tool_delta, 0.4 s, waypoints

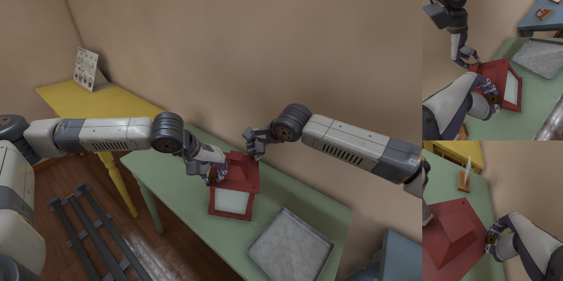R 152 433 460, 1 100 -1, -27 1 96, 15, tips 17 31 123, 24 62 125, 6 61 124, -10 41 58, -21 40 52. L 4 433 358, 0 100 0, -90 0 -43, 17, tips 15 -31 124, 24 -62 125, 6 -63 125, -9 -41 57, -21 -41 52. Base. Camera 1401, 0 62 78, 100 0 0

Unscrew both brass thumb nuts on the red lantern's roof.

R500500500499500420485t498517495i499490496m500494498r499502498l500501499 L500499499500500419485t502488497i499507498m500506498r499498499l500500500 B500500500
